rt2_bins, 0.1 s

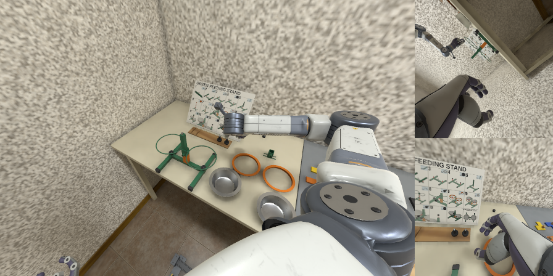R 506 -415 1031, 40 4 -91, 11 -99 0, 38, tips 15 20 125, 24 73 125, 7 73 126, -10 40 66, -21 39 60. L 372 302 970, 98 13 15, -13 99 -1, 38, tips 15 -20 124, 23 -73 126, 6 -73 125, -10 -40 66, -22 -40 59. Base. Head -31 44. Camera 119 -43 1508, 62 -38 -69, -52 -85 0

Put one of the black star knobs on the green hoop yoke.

0 140 119 120 127 141 128 173 128 128 128 128 128 128 128 128 128 128 128 128 128 128 128 128 128 128 128 128 128 155 128 128 128 128 128 128 128 128 128 128 128 128 128 128 128 128 128 128 128 128
